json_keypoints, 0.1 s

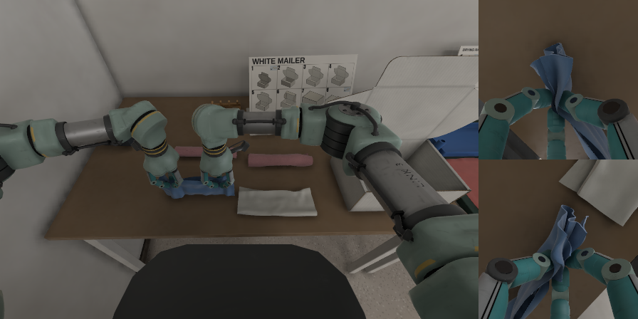R 465 63 82, 0 0 -100, -100 1 0, 6, tips 0 -8 146, 9 9 147, -10 9 147. L 465 212 83, 1 0 -100, 100 0 1, 6, tips 0 7 146, 10 -8 147, -10 -9 147. Base. Head 0 50. Camera 104 2 624, 64 0 -77, 0 -100 0
{"right": {"points": [464.8, 63.4, 202.3, 478.3, 63.2, 82.3, 451.8, 63.5, 82.2], "thumb": [0.0, -7.9, 146.0], "index": [9.3, 8.6, 147.0], "middle": [-10.0, 8.5, 146.6]}, "left": {"points": [464.0, 211.8, 203.1, 478.0, 212.2, 83.1, 451.7, 212.3, 83.0], "thumb": [0.0, 7.0, 145.9], "index": [10.4, -8.1, 147.1], "middle": [-10.2, -8.6, 146.7]}, "base": [0.0, 0.0, 0.000], "head": [0.001, 0.872]}

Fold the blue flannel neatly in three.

{"right": {"points": [483.7, 63.6, 218.8, 493.2, 63.3, 98.7, 473.2, 63.4, 98.8], "thumb": [0.0, -1.0, 142.5], "index": [10.5, 6.0, 146.2], "middle": [-10.1, 5.7, 146.3]}, "left": {"points": [482.4, 211.7, 219.5, 493.0, 212.2, 99.6, 473.0, 212.3, 99.4], "thumb": [0.0, 1.1, 142.8], "index": [10.3, -5.7, 146.7], "middle": [-10.4, -5.8, 146.3]}, "base": [0.0, -0.1, 0.000]}
